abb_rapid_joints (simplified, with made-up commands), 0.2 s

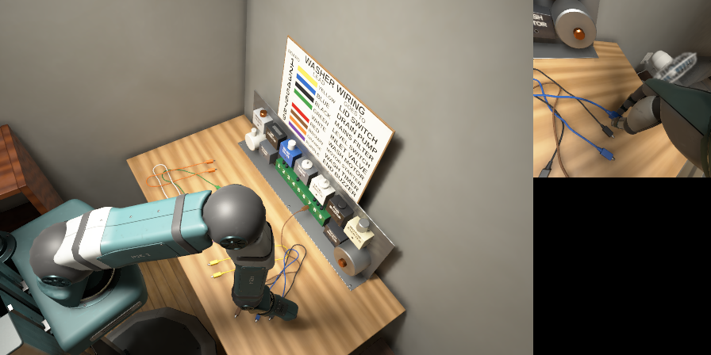R joints 42 58 123 -32 27, 404 -270 81, 14 24 -96, 45 -88 -15, 0, tips 15 38 124, 16 59 125, 7 45 63. Torso joints 860. Base. Camera 110 -425 1134, 44 40 -80, 73 -68 7
MoveAbsJ [41.9,58.2,123.2,-32.1,26.5], v10, fine, tool0;
g_MoveTo 0.0;
Set_thumb [15.4,37.5,124.3];
Set_index [16.5,59.0,125.2];
Set_middle [6.6,45.0,63.4];
Set_torso [859.6];
Set_base [0.0,0.0,0.0];

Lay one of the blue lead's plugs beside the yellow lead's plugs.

MoveAbsJ [39.6,49.6,127.6,-23.2,44.4], v300, fine, tool0;
g_MoveTo 0.6;
Set_thumb [17.1,52.7,119.1];
Set_index [18.5,44.1,119.9];
Set_middle [6.5,45.0,63.3];
Set_base [0.2,0.0,0.0];
